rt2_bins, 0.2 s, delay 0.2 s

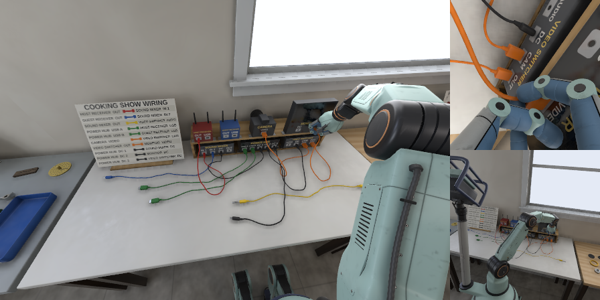R 579 -330 127, 40 1 -91, 92 -1 40, 16, tips 0 28 100, 9 -5 128, -8 -5 128. Base. Head -8 45. Camera 58 199 596, 70 -10 -71, -14 -99 0

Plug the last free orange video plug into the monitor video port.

0 124 128 128 127 129 128 255 128 128 127 128 128 128 128 128 128 128 128 128 128 128
